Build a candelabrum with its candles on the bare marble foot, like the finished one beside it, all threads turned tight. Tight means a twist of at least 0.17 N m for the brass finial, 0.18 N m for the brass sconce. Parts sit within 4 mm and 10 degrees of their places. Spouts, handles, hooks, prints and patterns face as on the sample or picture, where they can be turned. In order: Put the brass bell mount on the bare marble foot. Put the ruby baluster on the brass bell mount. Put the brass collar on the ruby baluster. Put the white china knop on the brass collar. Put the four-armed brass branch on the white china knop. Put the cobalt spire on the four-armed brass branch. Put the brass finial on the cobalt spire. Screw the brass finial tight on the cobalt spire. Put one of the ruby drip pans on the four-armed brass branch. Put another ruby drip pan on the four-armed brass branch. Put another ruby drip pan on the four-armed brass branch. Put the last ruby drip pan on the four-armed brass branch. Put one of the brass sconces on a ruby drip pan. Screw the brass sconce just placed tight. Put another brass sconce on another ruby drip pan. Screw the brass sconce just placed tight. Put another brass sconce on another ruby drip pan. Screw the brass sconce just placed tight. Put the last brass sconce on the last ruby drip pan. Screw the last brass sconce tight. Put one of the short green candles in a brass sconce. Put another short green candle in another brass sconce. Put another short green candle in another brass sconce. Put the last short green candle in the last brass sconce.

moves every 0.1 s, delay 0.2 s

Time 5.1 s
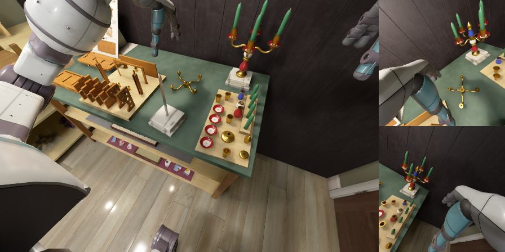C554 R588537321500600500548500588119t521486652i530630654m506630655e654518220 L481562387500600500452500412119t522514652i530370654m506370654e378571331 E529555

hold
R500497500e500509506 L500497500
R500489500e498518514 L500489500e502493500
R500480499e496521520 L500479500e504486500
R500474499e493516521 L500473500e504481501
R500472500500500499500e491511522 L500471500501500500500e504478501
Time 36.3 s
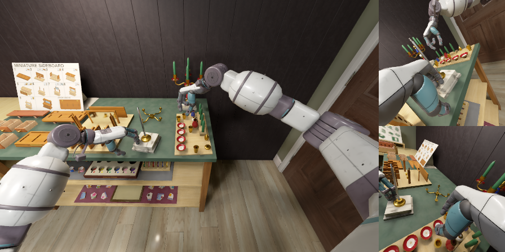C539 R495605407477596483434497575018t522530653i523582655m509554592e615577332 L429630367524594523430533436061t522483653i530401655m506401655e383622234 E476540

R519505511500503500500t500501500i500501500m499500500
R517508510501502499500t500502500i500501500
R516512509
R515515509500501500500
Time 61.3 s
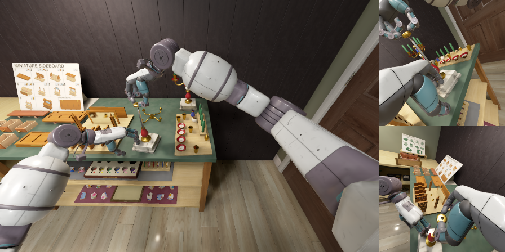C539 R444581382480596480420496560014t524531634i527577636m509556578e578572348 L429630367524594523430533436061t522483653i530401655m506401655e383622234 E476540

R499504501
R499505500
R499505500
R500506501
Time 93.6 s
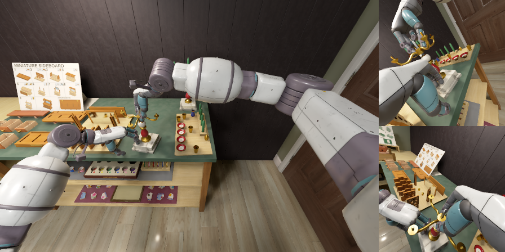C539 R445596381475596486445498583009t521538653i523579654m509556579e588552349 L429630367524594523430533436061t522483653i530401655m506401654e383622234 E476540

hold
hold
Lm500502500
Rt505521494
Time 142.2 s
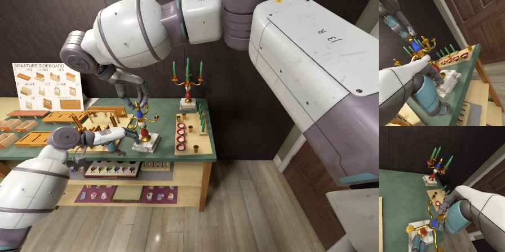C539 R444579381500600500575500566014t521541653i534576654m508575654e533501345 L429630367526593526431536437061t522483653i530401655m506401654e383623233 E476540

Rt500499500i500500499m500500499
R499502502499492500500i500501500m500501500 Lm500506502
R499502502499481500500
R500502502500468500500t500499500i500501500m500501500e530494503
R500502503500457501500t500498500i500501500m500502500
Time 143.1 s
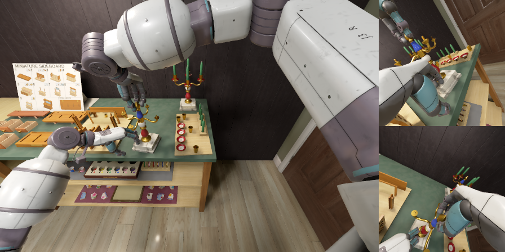C539 R444580381501600500517500599022t521537653i534579655m508579654e549500347 L429630367526593526431536437061t522483653i530401655m505401655e383624234 E476540

R501502503500451502500m500499500e550516501
R501502504500454502500e541511499
R500502504499457502500e532511499
R499501503499461501500e523516501 Lm500506501
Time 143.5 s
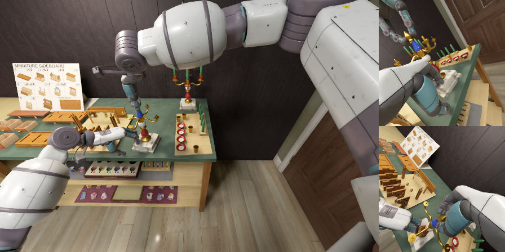C539 R444580381501600500449501586023t521536653i534580655m508579654e569503348 L429630367526593526431536437061t522483653i530401655m506401655e383623233 E476540

R500502503499464501500m500501500
R500502504499466501500m501501500
R499502505498466501500
R499503504498466501500
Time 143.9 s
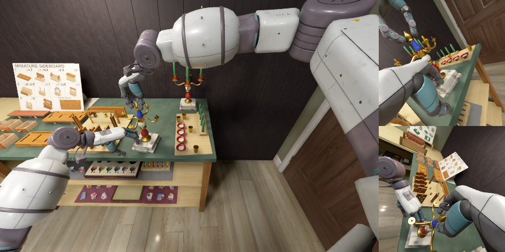C539 R444580381501600501412500548023t521536653i534580655m508579654e578509348 L429630367526593526431536437061t522483653i530401655m506401655e383623233 E476540

R499503504498465500500t500499500
R500502503499463500500
R499502503499461500500i499499500
R499503503499463500500t500504500i499495500m500497500e473524507
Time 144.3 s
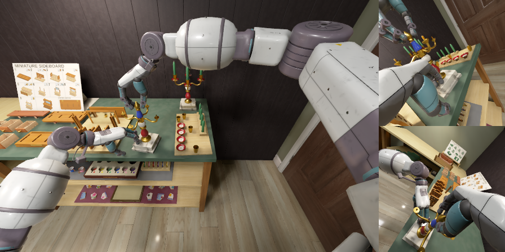C539 R444580381500600501400500501023t521536653i534580655m509580654e579521351 L428630367526593526431536437061t522483653i530401655m506401654e383623233 E476540

R498503503498468500500i500494500m500496500 Lm500507501
R498502502498478499500m500496500
Rt500501500i500498499m500499500
R499502502499505499500t501514496i499493497m500495498 Lm499507501
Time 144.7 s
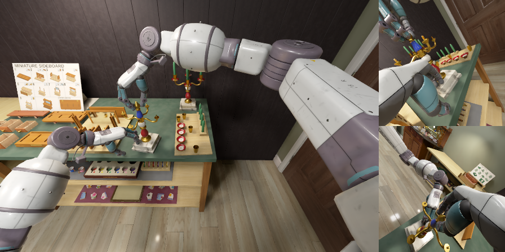C539 R444580382499600500411499455018t522538653i534576655m509577654e570531354 L429630367526593526431536437061t522483653i530401655m506401654e383623233 E476540

R500502502499519500500t502523492i498489496m499492496e516490498
R500502502500530500500t502521493i498491497m499493497
R499501502500536500500i498490497m499492497
R498501501500538500500t503522493i498488496m500491496e524472493 Lm500506501
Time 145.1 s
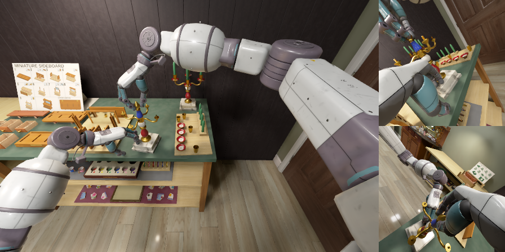C539 R444580382500600499406500466014t521540652i534574654m509575653e570531353 L429630367526593526431536437061t522483653i530401655m505401654e383623233 E476540

R498501501500537500500t503525492i498487496m500490496
R499501501500536500500t504526491i497487496
R499501501500535500500t504525491i497488496e504470493
R498501502500534500500t504523492m499491496e498469493 Lm501506501
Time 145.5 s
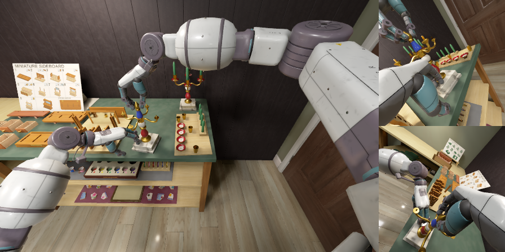C539 R444580381501600500401501517014t520540653i534574654m509575653e578521351 L429630367526593526431536437061t522483653i530401655m505401654e383623233 E476540

R498502502500534500500t504521493i498489496e492478496
R498502501500536500500t504520494m500492497
R498502502500539499500t504519494i498490497m500493497 Lm500506502
R498502501500541499500t504518494i498491497
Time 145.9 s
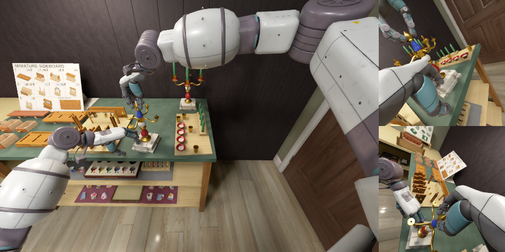C539 R444580381500600499420500561014t520540653i534574654m508575653e579510349 L429630367526593526431536437061t522483653i530401655m506401654e383623234 E476540

R498502501500545499500t504517494e463482499 Lm500506502
R498502502500549499500t504517495
R497502502500552498500e445484498
R497502502500553497500t504518494i498490496
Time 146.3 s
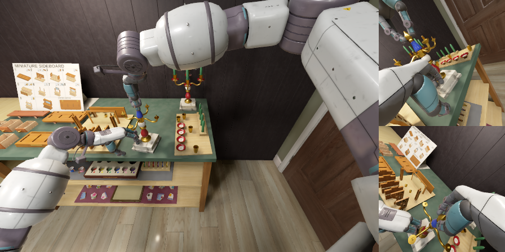C539 R444580381499600499460500592014t521540653i534575655m509575653e570504348 L428630367526593526431536437061t522483653i530401655m506401654e383623233 E476540

R498502502499553497500e440493496
R498502502499552498500
R498502502500546498500t504520493i498489497m500492497e451502495
R498502502500537497500t504522493
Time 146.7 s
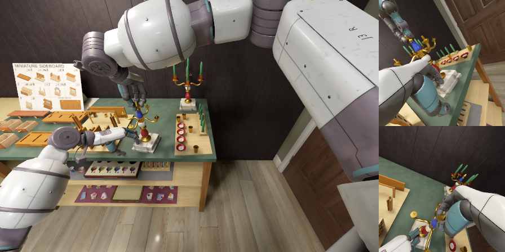C539 R444580381498600499530501595014t521540653i534574654m508575653e549500347 L429630367526593526431536437061t522483653i530401655m506401654e383623234 E476540

R498502501499523498500
Rt504521493
Rt504519494 Lm500507501
Rt504518494i497490496m500493497
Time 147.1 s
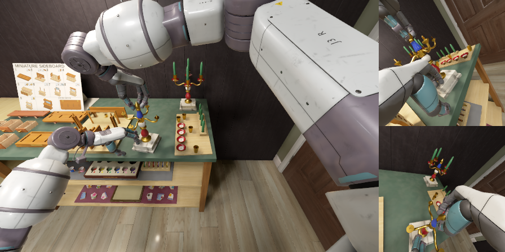C539 R444580381499600501574500567014t521541653i534574655m509575654e534502346 L429630367526593526431536437061t522483653i530401655m506401655e383623234 E476540

Rt503511497i498493498m500496499
R499502502
Rt503510498
Rt501505499i499497499m500498499
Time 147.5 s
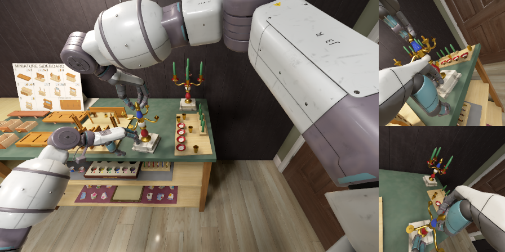C539 R444580381500600500575500567015t522540653i534575655m509576654e533502346 L429630367526593526431536437061t522483653i530401655m506401654e383623233 E476540

R500503502t500501500i500500499m500500499
R500503502499493500500t500500499i500501500m500501500
R500502502499482500500m500501500
R500502502500468500500t500499499i500501500m500501500e528493502
R500502503500456500500t500498500i499501500m500502500
R500502502500450501500t499497500i499502499m500503500e551496503
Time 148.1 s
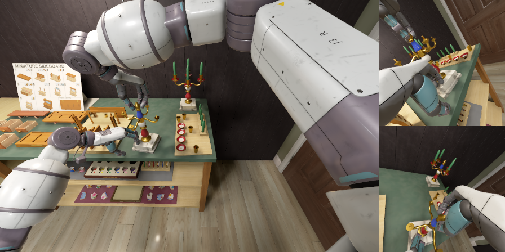C539 R444580381500600499567500574017t522539653i534577655m509577654e537502346 L429630367526593526431536437061t522483653i530401655m506401654e383623233 E476540

R500501502500448501500t500498500
R501501502500448501500t500499500i500501500e557508503
R500501503499448501500t500501500m500499500e555513502
R500502503499450502500t500500501i500501500m500499500
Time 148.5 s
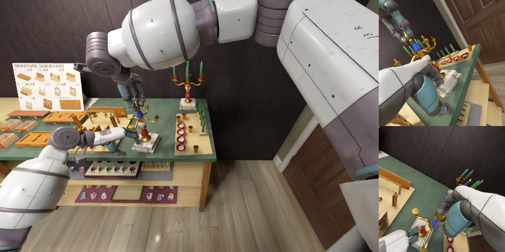C539 R444580381501600500508500600023t521536652i533579654m509580654e554500348 L429630367526593526431536437061t522483653i530401655m506401654e383623233 E476540

R500502503499454502500i500501500m500500501e541512499 Lm500507501
R500501503499457502500e531508498
R499500503499461502500m500501500
R499502503499464501500
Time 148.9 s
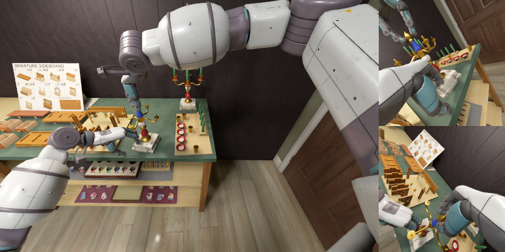C539 R444580381502600500443501582023t521536653i534580654m509580654e572505348 L428630367526593526431536437061t522483653i530401655m506401654e383623233 E476540

R500502505499466501500
R500502504499466501500
R500503504499466501500
R499503503499464501500
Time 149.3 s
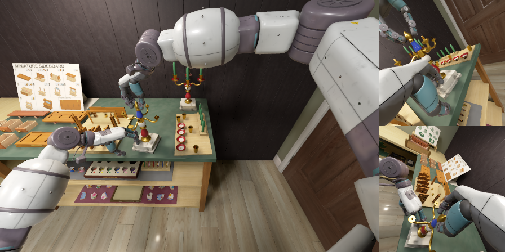C539 R444580381501600500410501543024t521536653i534580655m509580654e579512349 L429630367526593526431536437061t522483653i530401655m506401654e383623233 E476540

R498503503499462500500
R498503503498461500500t500501500i500499500 Lm501507501
R499502503498464500500t500505500i500496500m500496500e473523507
R499502503499468500500t500505500i500495500
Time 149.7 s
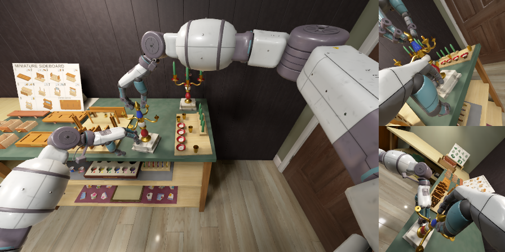C539 R444580381500600501400500494024t521536653i534580655m509580654e577525352 L428630367526593526431536437061t522483653i530401655m506401654e383623233 E476540

R499501503499478500500t500505500i500495500m500496500 Lm500507501
R498502502t500502499i500498499m500499499
R499502502499506499500t501514496i499494498m500495498
R499502502500519499500t502524492i498490496m499491496e517490497
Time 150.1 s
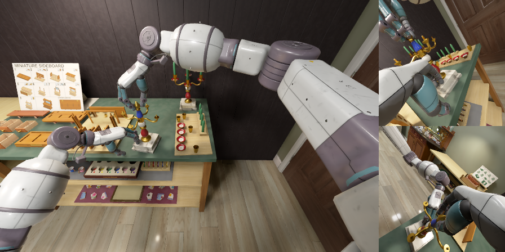C539 R445580382499600500412499453017t522539654i534577655m509577654e568532354 L429630367526593526431536437061t522483653i530401655m506401654e383623233 E476540

R499501501500529499500t502525491i498489496m499490496
R499501501500535500500m499490496e525477494
R498501501500538500500t502523492m500490496
R498501502500538501500e518469492
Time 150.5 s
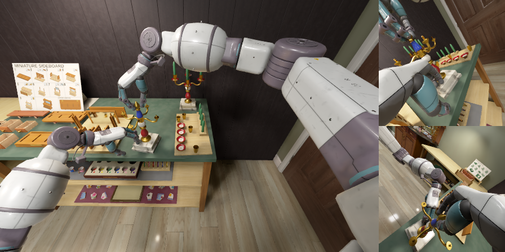C539 R445580382501600500404501472014t522541653i534576654m508576654e572529353 L428630367526593526431536437061t522483653i530401655m506401654e383623233 E476540

R498501502500536501500i498489497
R498501502500535501500e505467492
R498501502500535500500t502522493i498490497m500491497
R498501502500535500500t502521493m500492497e493479496
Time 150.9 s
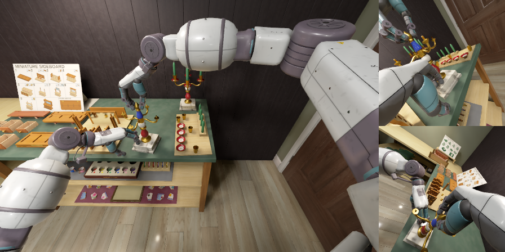C539 R444581382501600500402501518014t521541653i534575654m509576653e579519350 L428631368526593526431536437061t522483653i530401655m506401654e383624234 E476540

R498501502500536499500t502519494i498491497
R498502502500539499500t503518494i498492497m500492497 Lm500507501
R498502502500543499500m500493497
R498502502500547499500t503517495i499493498e463484500
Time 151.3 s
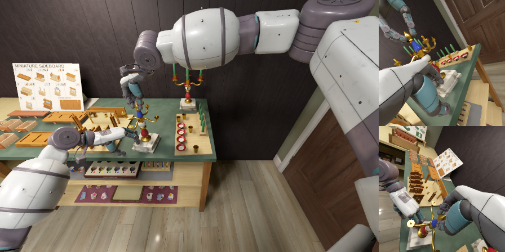C539 R444580381500600499425500566014t521541653i534575654m509576654e578509348 L429630367526593526431536437061t522483653i530401655m506401654e383623233 E476540

R498502502500550499500e453483499
R498502503500552498500e446485498
R498502503500552498500e443490497
R499502503499552498500e442494496
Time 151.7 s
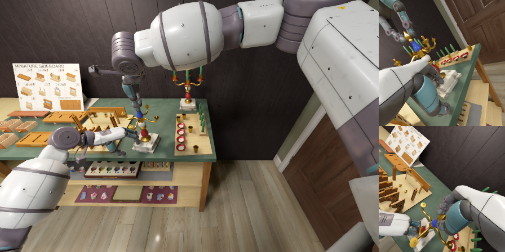C539 R444580381499600499479501598014t521541653i534575654m509576654e564503348 L429630367526593526431536437061t522483653i530401655m506401654e383623233 E476540

R499502503499552498500
R499502502499545497500e451505496
R499502502499536497500e460501494
R500502502499522498500
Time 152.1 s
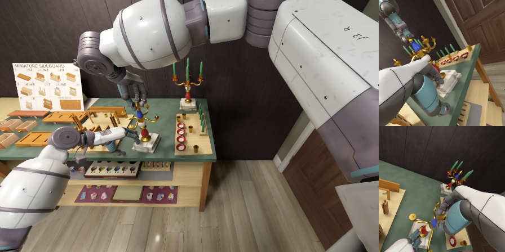C539 R444580381498600499540501592014t521541653i534575654m509576654e544500347 L429630367526593526431536437061t522483653i530401655m506401654e383623234 E476540

Re488495496
hold
hold
hold
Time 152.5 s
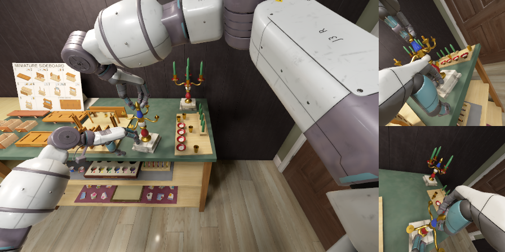C539 R444580381499600500575501566014t521541653i534575654m509576654e534500345 L429630367526593526431536437061t522483653i530401655m506401654e383623233 E476540

R500502502t502510498i499496499m500496499 Lm500508501
R499502502499499499500t500502500i500499500m500499500
R499502502500489499500t500499500i500501500m500501500
R499503502500477500500
R500502502500464501500t500499500i500501500m500501500e536495504
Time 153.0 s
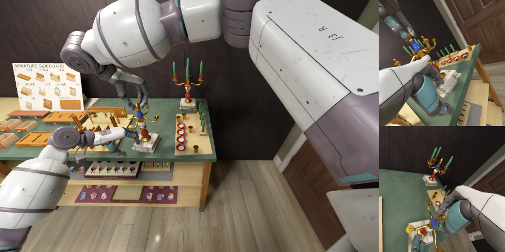C539 R444580381500600500574500567016t521540654i535576655m509577654e533500345 L429630367526593526431536437061t522483653i530401655m506401654e383623233 E476540

R500502502499454501500i500501500m500501500
R500501502499449501500t500497500i500503500m500503500e553499504
R500502502499448501500t500497499m500503499
R500502502500448501500e556509503
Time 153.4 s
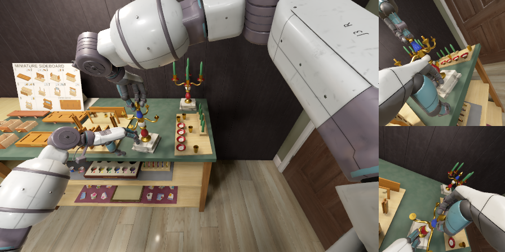C539 R444580381501600500529500596019t521538654i535577655m509579654e545498346 L429630367526593526431536437061t522483653i530401655m506401654e383623234 E476540

R501502502500449501500m500501500
R501501502499451502500m500499501e546515501 Lm501508501
R500502502499454502500i499500500e538511499
R499501503499458502500
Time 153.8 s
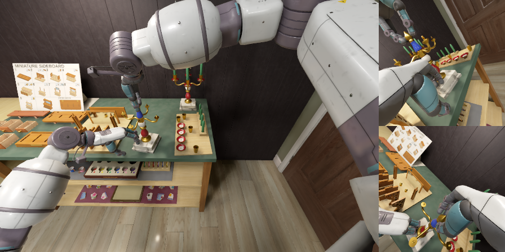C539 R444580381502600500460501592025t521535653i535580655m509581654e565501348 L429630367526593526431536437061t522483653i530401655m506401654e383623233 E476540

R499501503499462501500e521515501
R500502504499465501500
R499502504499466501500
R499502504498466501500e506537508
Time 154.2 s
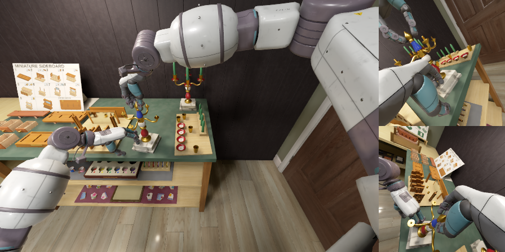C539 R444580381502600501417501555024t521535653i534580655m509580654e577506348 L429630367526593526431536437061t522483653i530401655m506401654e383623233 E476540

R499502503498465501500e498538509
R500503504498464501500
R499502503499462500500
R498503503499462500500i500498500m500498500e475527508
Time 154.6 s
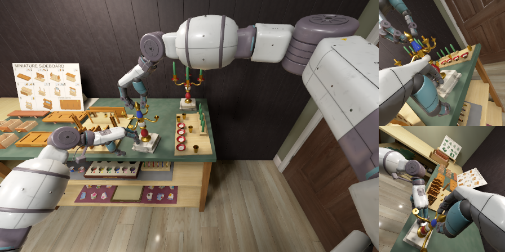C539 R444580381501600500401501510024t521535653i534580655m509580654e579518350 L429630367526593526431536437061t522483653i530401655m506401654e383623233 E476540

R498502502499465500500t500503501i500495500m500495500 Lm500508501
R498502502498470500500i500495500
R499502502499481500500t500504500i500495500m500496500
R499502502499494499500i500498500m500499500
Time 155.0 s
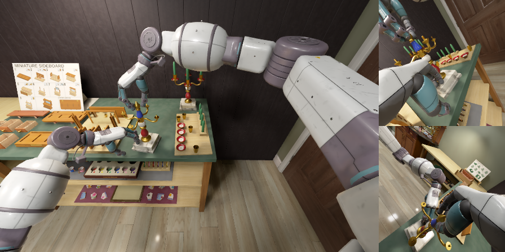C539 R445580382500600501408500461020t521536653i534577655m509577655e572529353 L429630367526593526431536437061t522483653i530401655m506401655e383623233 E476540

R500502502499510499500t501509497i499495498m500497498e509492498 Lm500508500
R499502502499523499500t501517495i498492497m499493497
R500502502500532500500t502521493i498490496m499491496
R500502501500537500500t502521493i498489496m499490496e528477493 Lm500508501
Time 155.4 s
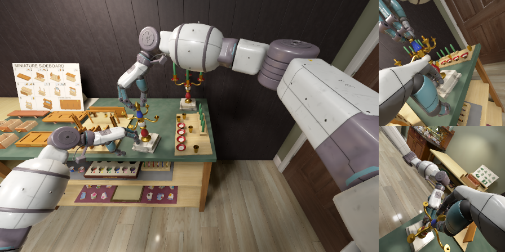C539 R444580382500600499409500459016t521539653i534575655m509576654e568531354 L429630367526593526431536437061t522483653i530401655m506401654e383623233 E476540

R499501501500539500500t503521493m500490496
R499501501500537500500t503521493i498488496m500489496
R499501501500535501500e508467492
R499501501500535501500i498489496 Lm500508501
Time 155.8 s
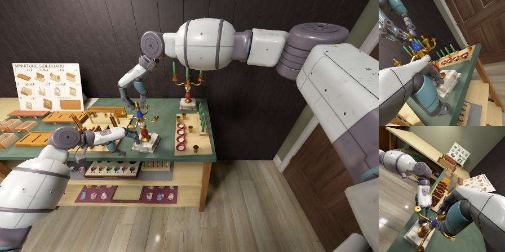C539 R444580382501600499400501509014t521540653i534575654m509575654e577522351 L429630367526593526431536437061t522483653i530401655m506401654e383623233 E476540

R499501501500535500500
R498501501500535499500t503520494m499490496e491482497
R498501501500536499500
R498501501500539500500e478482498
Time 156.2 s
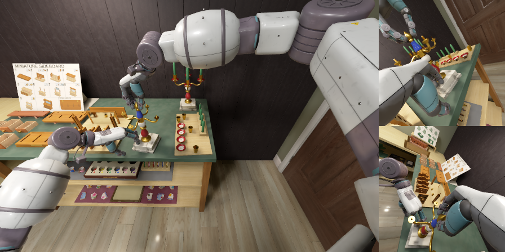C539 R444581382500600499416501554014t521540653i534574654m509575654e579510348 L429631367526593526431536437061t522483653i530401655m506401654e383623234 E476540

R498501501501543499500t503519494i498490497m500491496
R498502501501547499500t503518494e459480498
R498502502500550499500t503517495i498491497
R498502502500552499500e445485497
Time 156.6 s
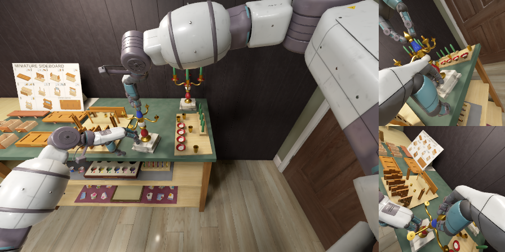C539 R444580381500600499457501590014t521540653i534575654m509575654e571504348 L429630367526593526431536437061t522483653i530401655m506401654e383623233 E476540

R498502502500553498500m499492497
R497502501500553498500e440494495
R498502501500551498500
R498502502500543498500
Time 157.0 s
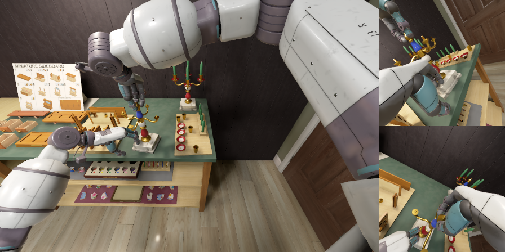C539 R444580382499600499527501596014t521540653i533575654m509575654e552499347 L429630367526593526431536437061t522483653i530401655m506401654e383623234 E476540

R498502502499533498500e465505496
R499502501499519498500t503516495i499491497
hold
Rt503514496i499492497m500493497 Lm500508502
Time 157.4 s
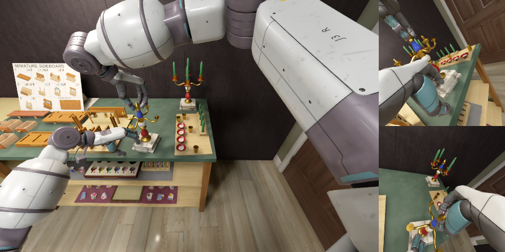C539 R444580382499600500573501568014t521540653i533575654m508575654e535500346 L429630367526593526431536437061t522483653i530401655m506401654e383623233 E476540

Rt502515495i498491497
R499502502t502516495m500492497
Rt501508498i499495499m500496499
Rt500500501i501500500m499500500
R499502503500494500500t500499500i500501500m500501500 Lm501507501
R499502503500484500500
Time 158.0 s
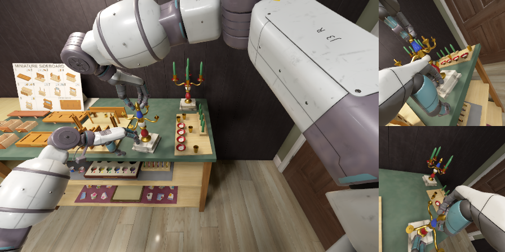C539 R444580381501600500575500566015t521540653i534575655m509575654e532500345 L429630367526593526431536437061t522483653i530401655m506401655e383623233 E476540

R499502503500470501500t500499500i499501500m500501500 Lm501507500
R499502502500458501500t500499500i500501500e542495504
R500502502500451501500t500497500i500503500m500502500 Lm500508500
R500501502500449501500m500503499e554499503
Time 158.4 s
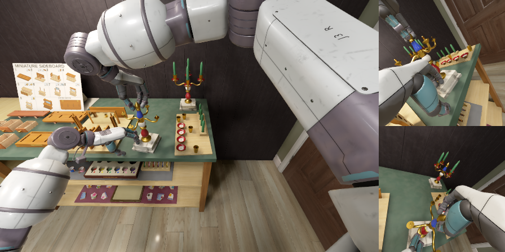C539 R444580382501600500559500581018t522538653i534577655m508577655e538499346 L429630368526593526431537437061t522483653i530401655m506401655e383623233 E476540

R500501502499448501500
R500501502499448501500t500501500m500501500e556510502
R501502502499450501500t500501500
R500501503499453502500e543514500
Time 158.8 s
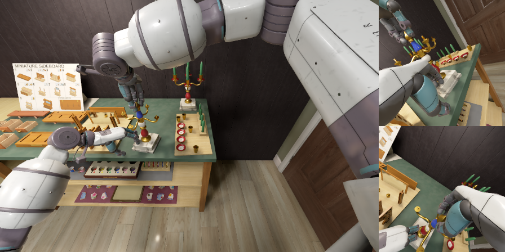C539 R444580382501600500494500600024t521535653i534580655m508580654e558499347 L429630367526593526431536437061t522483653i530401655m506401654e383623233 E476540

R500502503499457502500m501500500e533511499
R500501503499461502500t500499500
R499501503499464502500
R499501504499465501500
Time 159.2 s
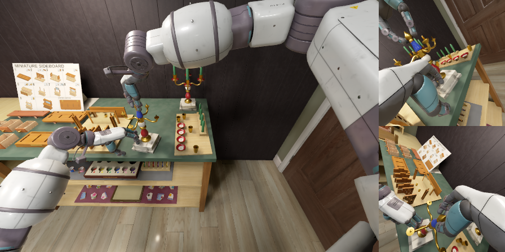C539 R444580381502600500434501575023t521536653i534580655m508580654e574504347 L428630367526593526431536437061t522483653i530401655m506401654e383623233 E476540

R499502504499465501500 Lm500508501
R499502503499465501500
R499502503499465501500
R499502503498464500500
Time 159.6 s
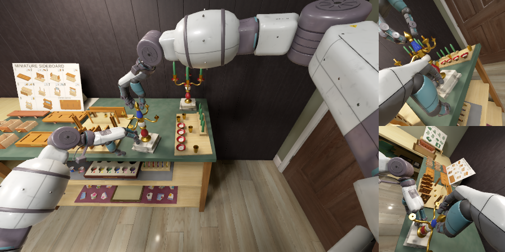C539 R444580381501600501406501534024t521535653i534580655m509580654e579513349 L429630367526593526431536437061t522483653i530401655m506401654e383623233 E476540

R499502503498462500500
R499503503498463500500t500503500i499496500m500497500e475526507
R498503503499466500500t500505500i499494500m500495500
R498502502499476500500
